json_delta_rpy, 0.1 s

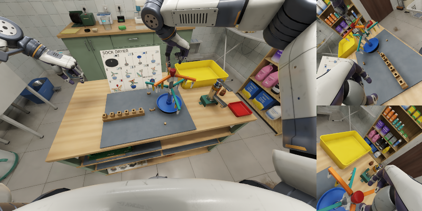R 592 -97 334, 0 0 -100, 43 -90 0, 28, tips 15 17 124, 15 76 125, 7 44 74, -10 40 66, -21 39 59. L 537 364 281, 0 0 -100, -17 99 0, 14, tips 15 -26 124, 15 -67 125, 6 -43 74, -10 -41 66, -21 -39 60. Camera 126 -2 596, 63 -2 -78, -4 -100 0

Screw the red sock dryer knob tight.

{"right": {"position": {"x": -3.0, "y": -7.4, "z": 5.3}, "rotation": {"roll": 0.0, "pitch": 0.0, "yaw": 6.5}}}
